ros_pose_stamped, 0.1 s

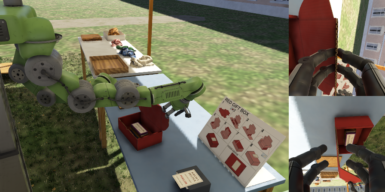R 654 -195 242, -1 57 -82, -100 1 2, 36, tips 18 -26 146, 18 26 147, -18 26 147, -18 -26 146. L 594 26 272, 89 1 -46, 46 0 89, 0, tips 18 4 145, 18 -8 146, -18 -7 146, -18 5 144. Base. Camera -2 -1006 848, 46 77 -45, 86 -50 3
right_pose: {position: {x: 0.6537, y: -0.1949, z: 0.2423}, orientation: {x: -0.670, y: 0.679, z: 0.218, w: 0.208}}
right_gripper: {position: 0.0363}
right_thumb: {thumb_x: 0.0183, thumb_y: -0.0262, thumb_z: 0.1465}
right_index: {index_x: 0.0184, index_y: 0.0261, index_z: 0.1466}
right_middle: {middle_x: -0.0184, middle_y: 0.0264, middle_z: 0.1468}
right_ring: {ring_x: -0.0184, ring_y: -0.0260, ring_z: 0.1463}
left_pose: {position: {x: 0.5943, y: 0.0258, z: 0.2717}, orientation: {x: 0.602, y: 0.605, z: 0.371, w: 0.365}}
left_gripper: {position: 0.0000}
left_thumb: {thumb_x: 0.0185, thumb_y: 0.0043, thumb_z: 0.1455}
left_index: {index_x: 0.0184, index_y: -0.0075, index_z: 0.1457}
left_middle: {middle_x: -0.0184, middle_y: -0.0074, middle_z: 0.1461}
left_ring: {ring_x: -0.0184, ring_y: 0.0046, ring_z: 0.1444}
base: {forward: 0.0000, left: 0.0000, turn_left: 0.000}

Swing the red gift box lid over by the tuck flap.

right_pose: {position: {x: 0.6529, y: -0.1947, z: 0.2430}, orientation: {x: -0.670, y: 0.679, z: 0.218, w: 0.208}}
right_gripper: {position: 0.0366}
right_thumb: {thumb_x: 0.0183, thumb_y: -0.0266, thumb_z: 0.1463}
right_index: {index_x: 0.0184, index_y: 0.0263, index_z: 0.1465}
right_middle: {middle_x: -0.0184, middle_y: 0.0268, middle_z: 0.1461}
right_ring: {ring_x: -0.0184, ring_y: -0.0263, ring_z: 0.1464}
left_pose: {position: {x: 0.5932, y: 0.0257, z: 0.2726}, orientation: {x: 0.600, y: 0.606, z: 0.370, w: 0.368}}
left_thumb: {thumb_x: 0.0185, thumb_y: -0.0268, thumb_z: 0.1243}
left_index: {index_x: 0.0184, index_y: 0.0333, index_z: 0.1135}
left_middle: {middle_x: -0.0184, middle_y: 0.0357, middle_z: 0.1129}
left_ring: {ring_x: -0.0184, ring_y: -0.0336, ring_z: 0.1151}
base: {forward: 0.0000, left: -0.0001, turn_left: 0.000}
